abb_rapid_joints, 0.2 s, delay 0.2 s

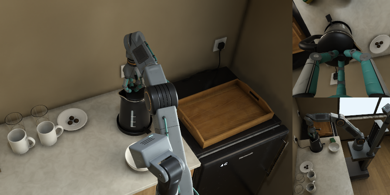R joints 8 38 56 -31 104 -88, 642 -72 238, 1 4 -100, 68 73 3, 16, tips 0 -16 145, 14 8 145, -13 8 146. Torso joints 517. Camera -359 382 1267, 63 -33 -70, -44 -90 3
MoveAbsJ [8.0,38.0,55.6,-30.5,104.3,-87.9], vmax, fine, tool0;
g_MoveTo 15.7;
Set_thumb [0.0,-15.7,144.6];
Set_index [14.2,8.2,145.4];
Set_middle [-13.3,7.8,145.6];
Set_torso [516.6];

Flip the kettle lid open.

MoveAbsJ [11.1,36.9,56.6,-23.5,103.0,-90.8], vmax, fine, tool0;
g_MoveTo 0.7;
Set_thumb [0.0,-8.1,141.5];
Set_index [3.2,2.3,139.4];
Set_middle [-1.4,1.3,139.2];
